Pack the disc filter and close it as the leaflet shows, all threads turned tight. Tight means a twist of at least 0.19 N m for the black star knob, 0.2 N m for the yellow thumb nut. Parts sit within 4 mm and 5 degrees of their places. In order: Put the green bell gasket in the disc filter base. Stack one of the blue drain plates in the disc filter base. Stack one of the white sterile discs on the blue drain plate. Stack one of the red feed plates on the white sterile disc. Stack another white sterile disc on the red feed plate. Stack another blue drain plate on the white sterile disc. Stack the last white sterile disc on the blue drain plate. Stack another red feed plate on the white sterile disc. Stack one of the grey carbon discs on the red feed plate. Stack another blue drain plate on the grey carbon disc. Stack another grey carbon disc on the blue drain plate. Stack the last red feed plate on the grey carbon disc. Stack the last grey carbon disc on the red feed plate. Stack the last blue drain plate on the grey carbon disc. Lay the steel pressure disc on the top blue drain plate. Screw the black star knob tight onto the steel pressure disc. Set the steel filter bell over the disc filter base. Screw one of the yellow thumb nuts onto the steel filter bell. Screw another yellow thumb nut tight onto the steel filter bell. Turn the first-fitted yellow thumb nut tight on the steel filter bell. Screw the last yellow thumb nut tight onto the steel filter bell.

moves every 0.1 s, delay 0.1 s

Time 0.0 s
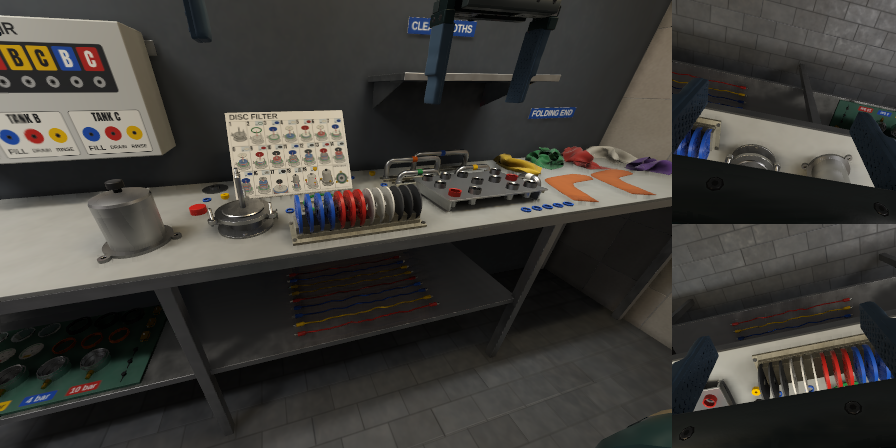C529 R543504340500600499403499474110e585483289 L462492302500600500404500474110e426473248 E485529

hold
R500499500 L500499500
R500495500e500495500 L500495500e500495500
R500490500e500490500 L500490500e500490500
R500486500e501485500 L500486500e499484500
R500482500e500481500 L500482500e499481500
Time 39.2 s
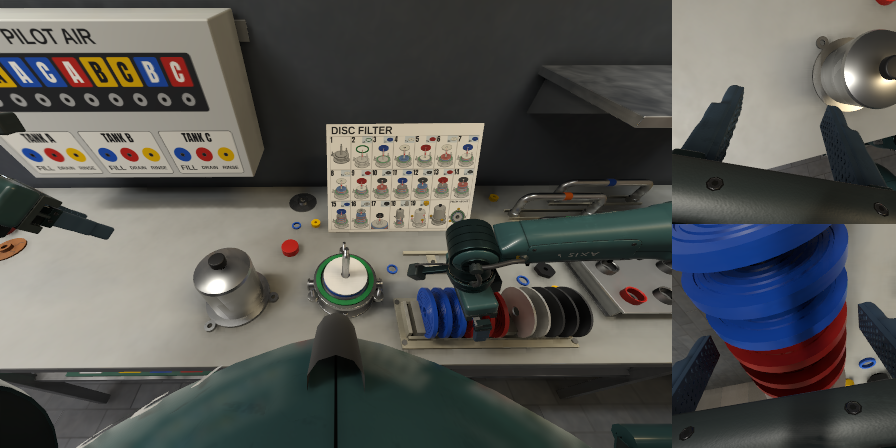C547 R567623309535594500499500600108e616542292 L401575322517591538591500459060e366546233 E500547

R500513500501500500460
R500506500500500500460
R500502500500500500460
R500500500500500500460
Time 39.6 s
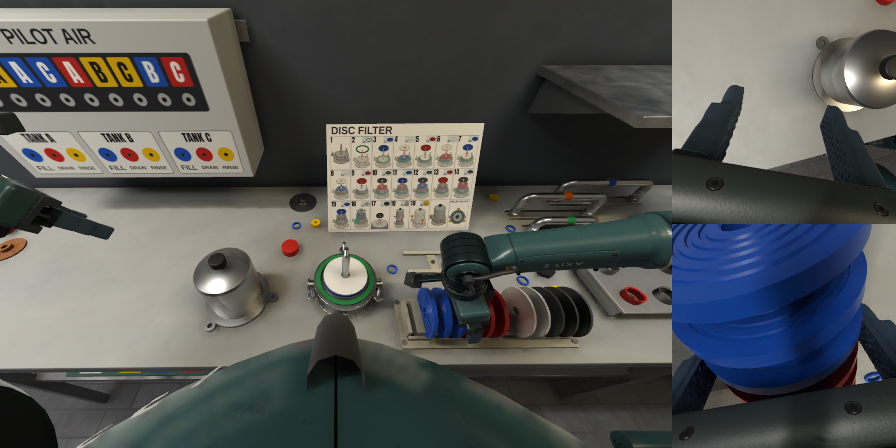C547 R567628309535594500499500600098e614545293 L401575322517591538591500459060e366546233 E500547

R500500500500500500490
R500500500500500500490
R500500500500500500490
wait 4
R500492500
R499482500
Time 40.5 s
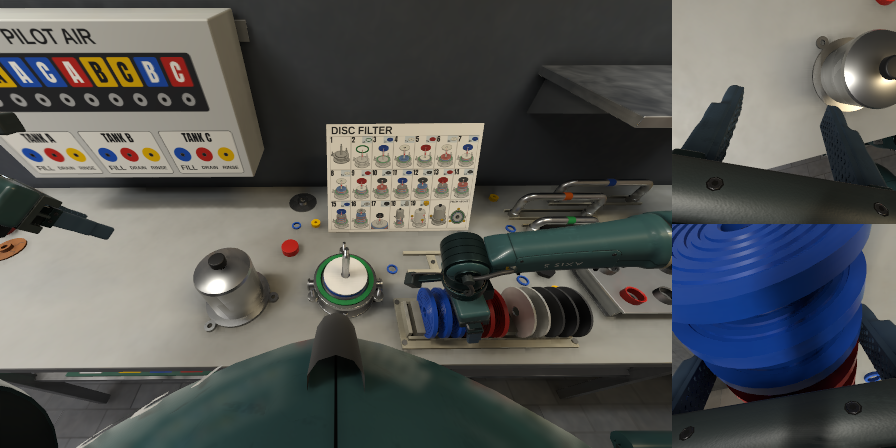C547 R567628309535594500499500600097e614545293 L401575322517591538591500459060e366546233 E500547

R499465500e506481495 Le500501500
R499452500500500501500e508475492 Le500502500
R496447501500500503500e510473489
R491451502500500507500
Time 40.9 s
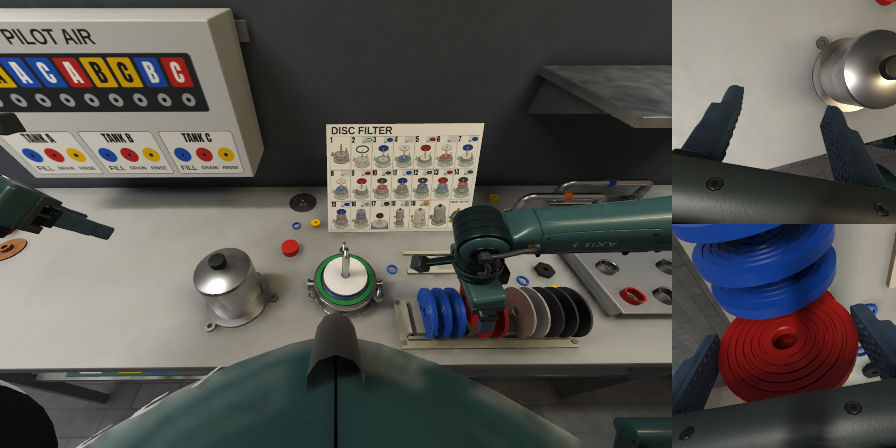C547 R566612309533594501499500600097e617539291 L401576322517591538591500459060e366546233 E500547

R480462506500500514500
R470474510500500520500
R462482513500500526500
R459486514500499528500
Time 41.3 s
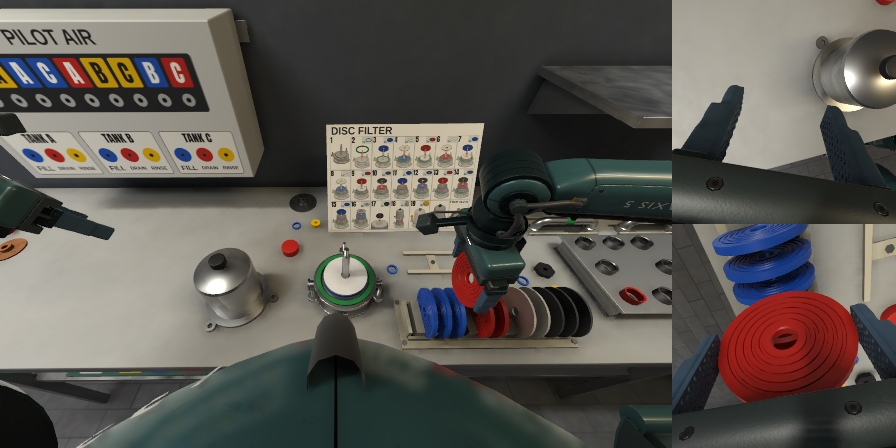C547 R556597312511599501499499600097e620532286 L401576322517591538591500459060e366547233 E500547

R459489514500499529500
R459490514500500530500
R459492514500500530500
R459495514500500530500
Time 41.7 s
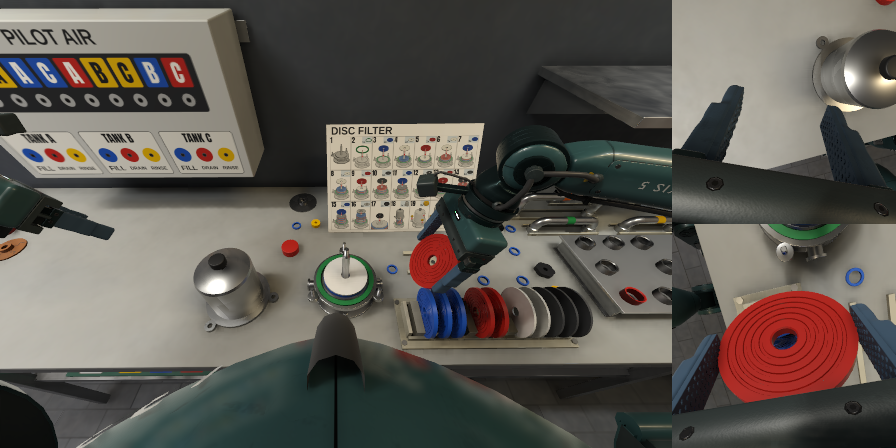C547 R539592318469595499498500600097e623535283 L401576322517591538591500459060e366547233 E500547

R459498514500500529500e501514500
R459501514500500530500
R459504514500500530500
R460506513500500530500
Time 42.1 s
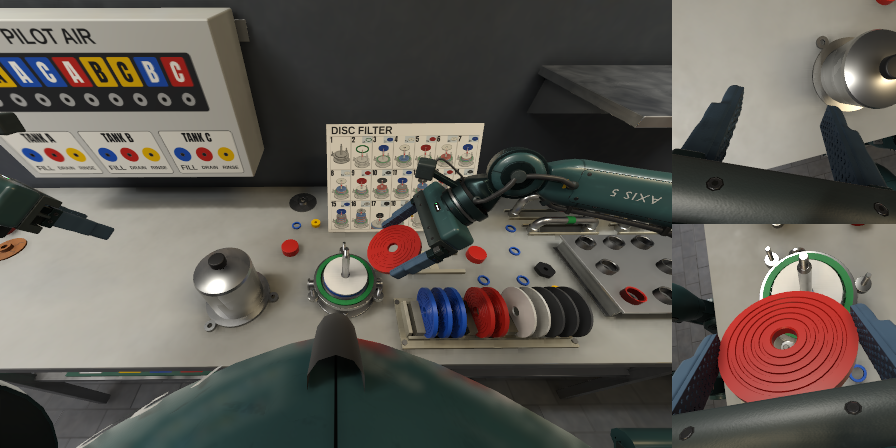C547 R521591323432573498498500600097e622542284 L401575322517591538591500459060e367546233 E500547

R461508512501500528500
R464510512501500526500
R474509509500500519500
R483507505500500512500
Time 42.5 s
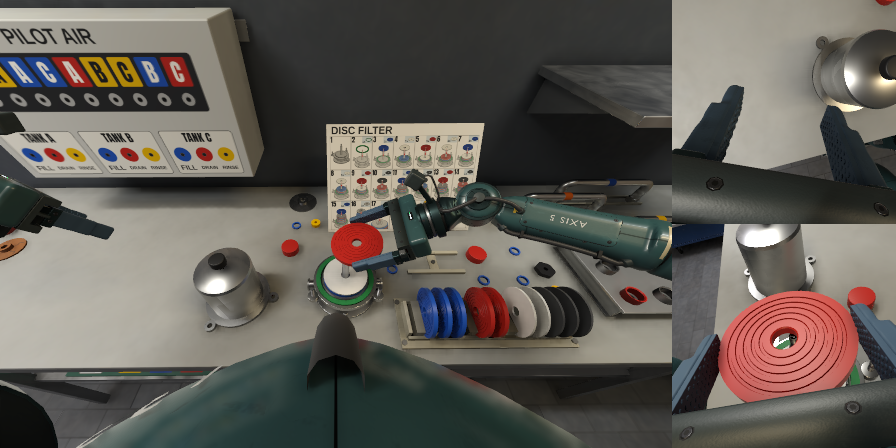C547 R506594328409542498498500600097e618557287 L401575322517591538591500459060e366546233 E500547

R492503502500500506500
hold
hold
hold
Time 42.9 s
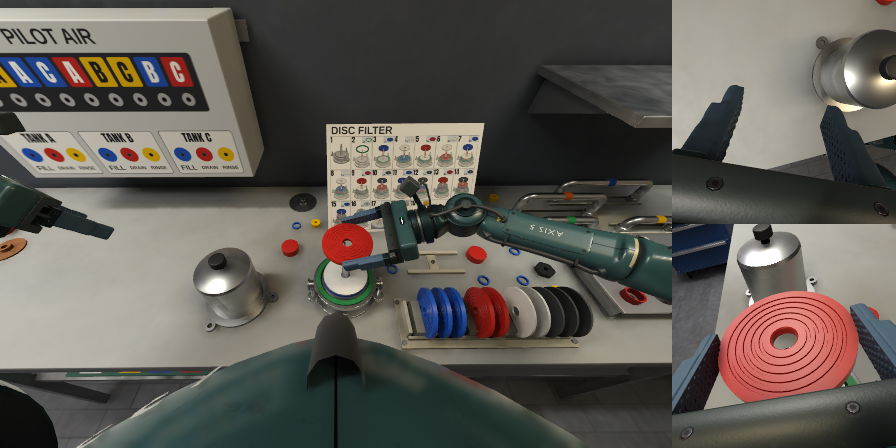C547 R502595329406534498498500600097e615564287 L401575322517591538591500459060e366546233 E500547

hold
R500503499
R500507499
R499514500
R499521500
R500530500
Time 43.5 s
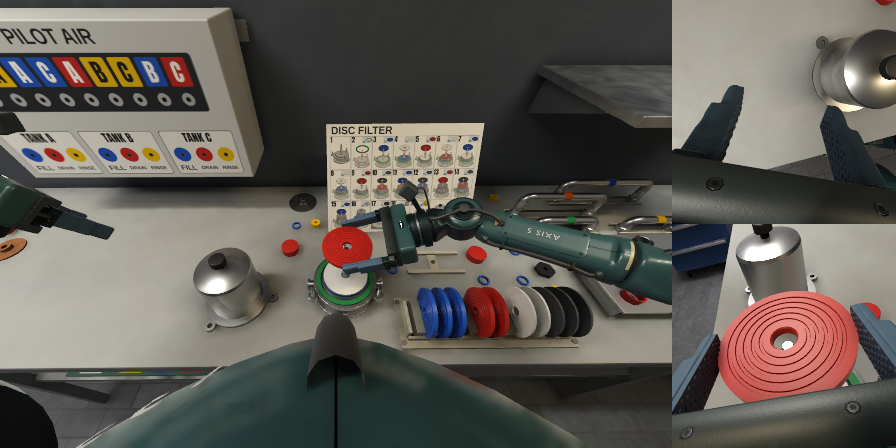C547 R502598329406534498498500600097e614566287 L401575322517591538591500459060e366546233 E500547

R500537499
R500539499
R500537500
R500527500
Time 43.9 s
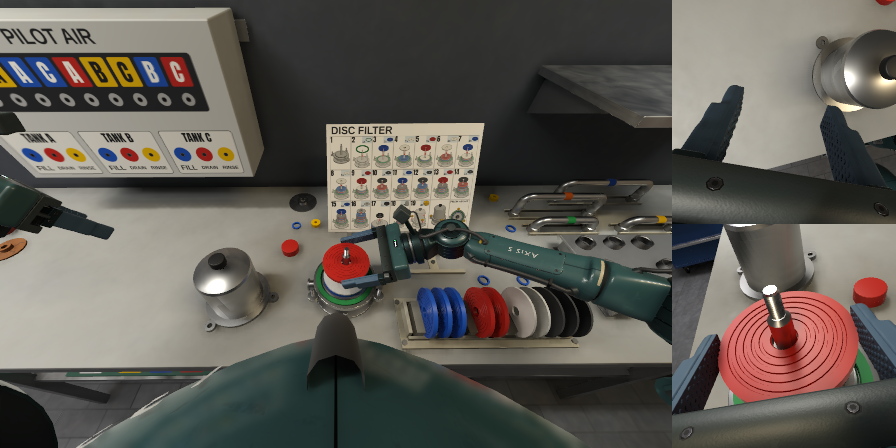C547 R502612329406534498498500600097e611574285 L401575322517591538591500459060e366546233 E500547

R500518500500500500511
R500509500
hold
hold
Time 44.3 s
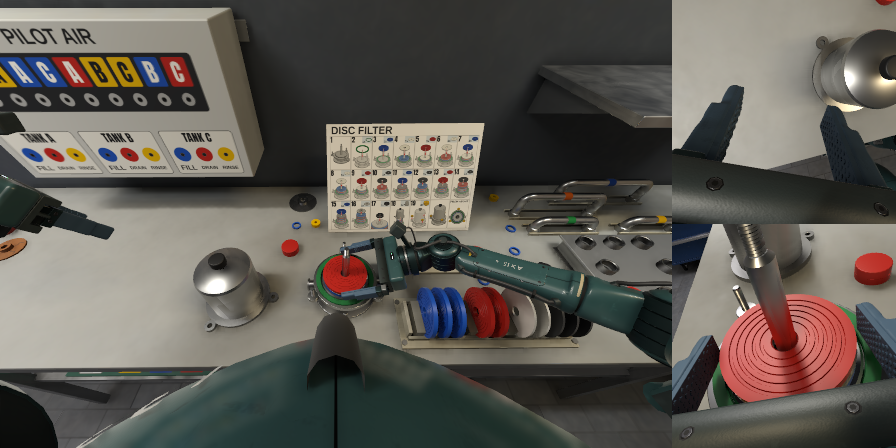C547 R502621329406534498498500600108e609579284 L401575322517591538591500459060e366546233 E500547

hold
hold
R509492500
R519483499500500498500e516482496
R532478497500500493500e525468494
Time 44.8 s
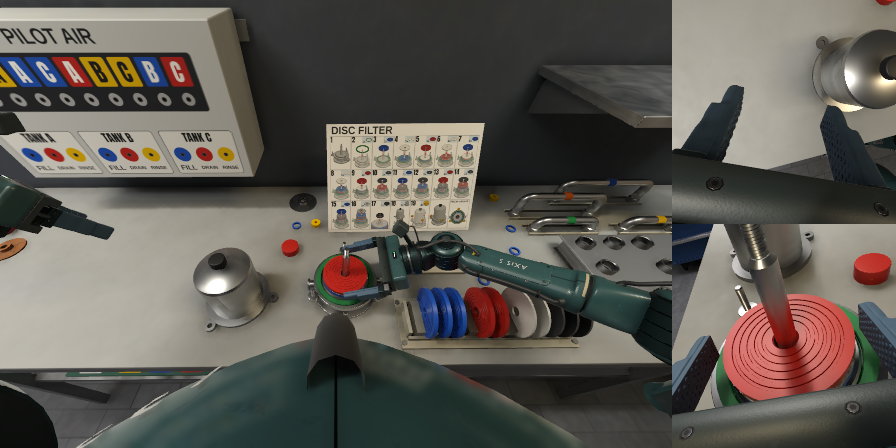C547 R505619329406534498498500600108e610578283 L401575322518591538591500459060e367546233 E500547

R542479494500500487500e530458490
R550485491500500479500
R554491488500500473500
R556495487500501469500
